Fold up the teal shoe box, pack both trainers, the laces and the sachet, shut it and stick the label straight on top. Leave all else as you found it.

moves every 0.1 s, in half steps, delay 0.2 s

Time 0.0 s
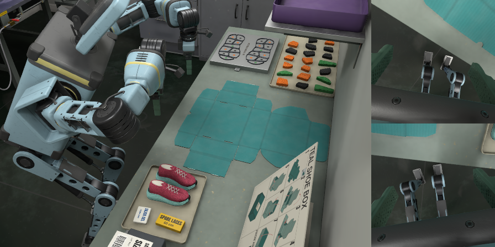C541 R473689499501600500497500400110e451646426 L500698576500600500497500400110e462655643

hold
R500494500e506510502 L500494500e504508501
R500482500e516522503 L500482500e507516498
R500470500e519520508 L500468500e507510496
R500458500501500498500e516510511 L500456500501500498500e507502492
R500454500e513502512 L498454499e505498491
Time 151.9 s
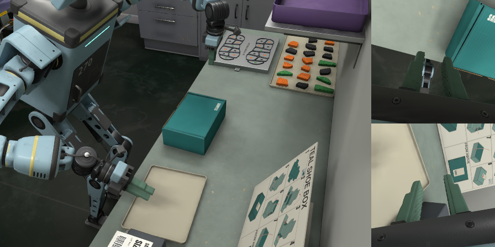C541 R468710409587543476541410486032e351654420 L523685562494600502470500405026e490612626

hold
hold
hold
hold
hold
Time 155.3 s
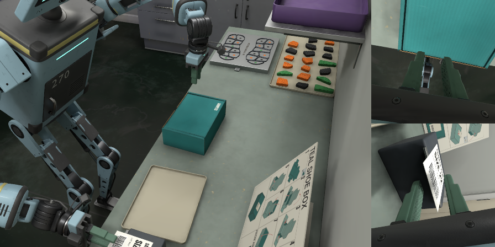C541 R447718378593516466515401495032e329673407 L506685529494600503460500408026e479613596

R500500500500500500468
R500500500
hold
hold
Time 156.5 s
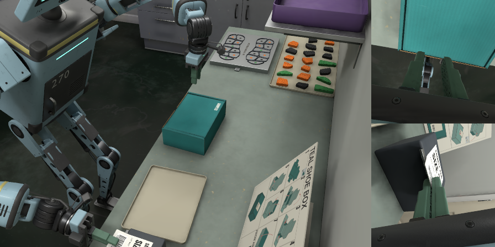C541 R448716378591523466522403492000e329669405 L506685529494600503460500408026e479613596

R523466492505500518500
R518474495507500519500
R516472494507498519500
R517472492507500519500
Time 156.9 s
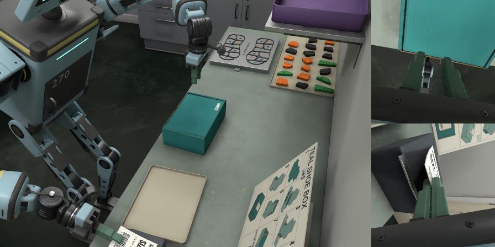C541 R452709376586538467536408487000e334660403 L506685529494600503460500408026e480613596

R519468493508500517500
R521468494508500517500
R519468493506500514500
R521468494504500514500e532464497
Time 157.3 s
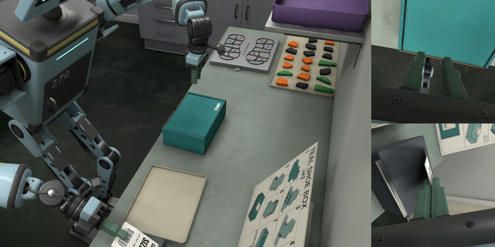C541 R456703374581551469547414482000e339652401 L506685529494600503460500408026e479613596

R519468493505500512500
R516462496501500504500
R513466512499500498500
R527474556498500493500
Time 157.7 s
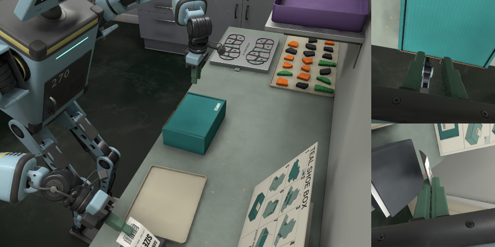C541 R460695373577557471554418480000e344645401 L506685529494600503460500408026e479613596

R541490595496502491500
R547500612495502488500
R546504613495500488500
R544508615496500491500e559520505
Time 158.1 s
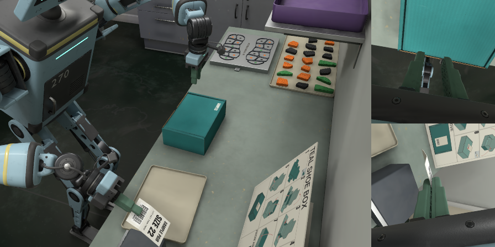C541 R468692391580551469548414482000e349648401 L506685529494600503460500408026e479612596

R542510612496502491500e569520508
R544510613496502491500e577530514
R542510614496502491500e580532519
R540508614495500488500e586530527
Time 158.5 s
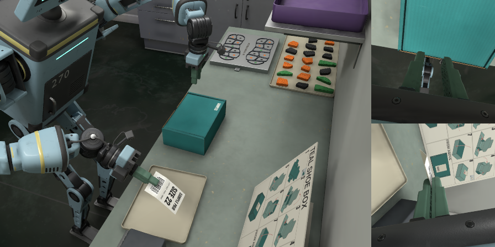C541 R477694416583544467541410484000e363654403 L506685529494600503460500408026e479613596

R537512615495500490500e588534534
R535508614496502491500e590536543
R530508617496502491500e589534551
R526508618495502490500e587534559
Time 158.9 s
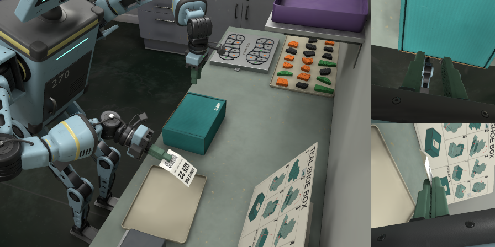C541 R486696442586536465534407486000e383661410 L506685529494600503460500408026e479613596

R522504619495502490500e583534566
R513502618496500491500e577532572
R506500621496500491500e571532577
R506502621495502490500e568532587
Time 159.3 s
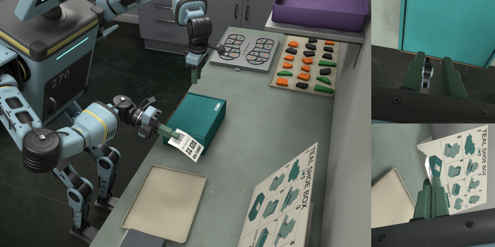C541 R490697468588528463526404489000e401668425 L506685529494600503460500408026e479613596

R508502621495502490500e564528596
R511504620496502491500e556526602
R513508620496500491500e550526606
R515510619495500490500e542524612
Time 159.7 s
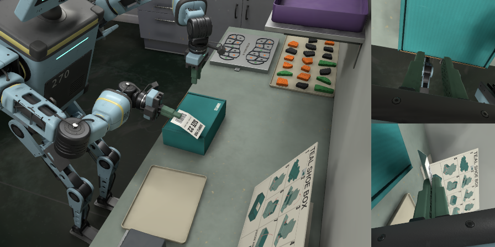C541 R492697495590521461519402492000e415675446 L506685529494600503460500408026e479612596

R514508602496502491500e529516602
R506504558
R501502517
R501502498500498500500
